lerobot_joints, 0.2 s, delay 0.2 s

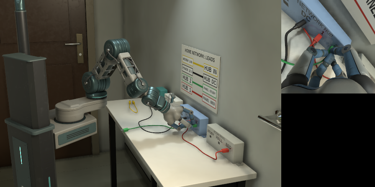R joints 7 91 37 110 -45 5 39, 400 -488 49, 66 -39 -64, -52 -86 0, 2, tips 0 -12 155, 22 0 157, 0 8 156, 12 0 137. Torso joints 539. Base. Camera -943 -1348 666, 72 63 -28, 66 -75 0
{"j1.pos": 7.4, "j2.pos": 90.6, "j3.pos": 36.7, "j4.pos": 110.4, "j5.pos": -45.2, "j6.pos": 5.5, "j7.pos": 39.4, "grip.pos": 1, "thumb_x.pos": 0.0, "thumb_y.pos": -12.3, "thumb_z.pos": 155.5, "index_x.pos": 22.1, "index_y.pos": 0.0, "index_z.pos": 157.2, "middle_x.pos": 0.0, "middle_y.pos": 8.5, "middle_z.pos": 155.6, "ring_x.pos": 11.7, "ring_y.pos": 0.0, "ring_z.pos": 137.2, "t1.pos": 538.7, "forward.pos": 0.0, "left.pos": 0.0, "turn_left.pos": 0.0}

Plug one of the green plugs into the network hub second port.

{"j1.pos": 7.4, "j2.pos": 90.7, "j3.pos": 36.6, "j4.pos": 110.6, "j5.pos": -45.3, "j6.pos": 5.6, "j7.pos": 39.3, "grip.pos": 10, "thumb_x.pos": 0.0, "thumb_y.pos": -22.2, "thumb_z.pos": 155.3, "index_x.pos": 35.1, "index_y.pos": 0.0, "index_z.pos": 157.2, "middle_x.pos": 0.0, "middle_y.pos": 18.3, "middle_z.pos": 155.4, "ring_x.pos": 11.3, "ring_y.pos": 0.0, "ring_z.pos": 136.9, "t1.pos": 538.8, "forward.pos": -0.1, "left.pos": 0.0, "turn_left.pos": 0.0}
